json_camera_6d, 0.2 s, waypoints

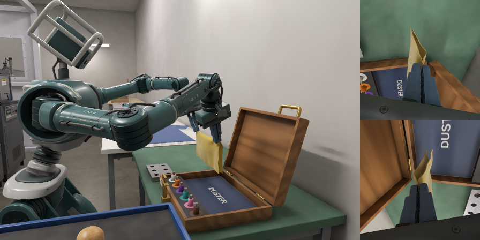R 129 65 843, 20 86 47, -86 38 -34, 2. L 70 39 1052, 33 94 -2, 94 -33 8, 2. Base. Camera 387, 1 -99 -15
{"right": {"position": [0.129, 0.065, 0.843], "rotation": [0.471, 0.333, -0.817, -0.859, 0.382, -0.340], "gripper": 0.002}, "left": {"position": [0.070, 0.039, 1.052], "rotation": [-0.066, 0.046, 0.997, 0.942, -0.325, 0.078], "gripper": 0.002}, "base": [0.000, 0.000, 0.000]}

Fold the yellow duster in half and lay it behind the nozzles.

{"right": {"position": [0.154, 0.072, 0.797], "rotation": [0.481, 0.318, -0.817, -0.841, 0.429, -0.329], "gripper": 0.003}, "left": {"position": [0.095, 0.047, 1.007], "rotation": [-0.064, 0.039, 0.997, 0.924, -0.375, 0.074], "gripper": 0.003}, "base": [0.000, 0.000, 0.000]}
